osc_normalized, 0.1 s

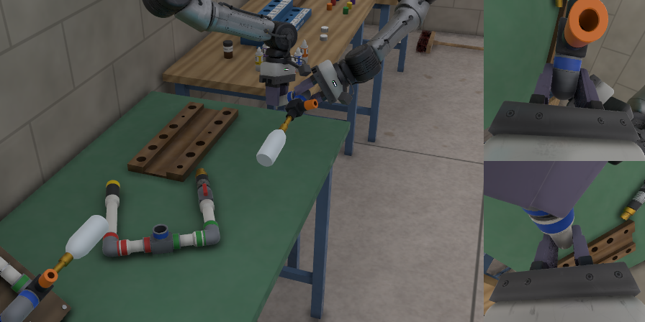R 294 -240 988, 22 -17 -96, 39 -89 25, 25. L 371 -202 1024, -32 -81 -49, -25 -43 87, 34. Base. Camera 1591 -951 1730, -77 36 -53, 44 90 -3

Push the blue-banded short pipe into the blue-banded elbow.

[0.018, 0.011, 0.009, 0.000, 0.000, 0.000, 0.99, -0.016, -0.009, -0.011, 0.000, 0.000, 0.000, 1.00, 0.000, 0.000, 0.000]
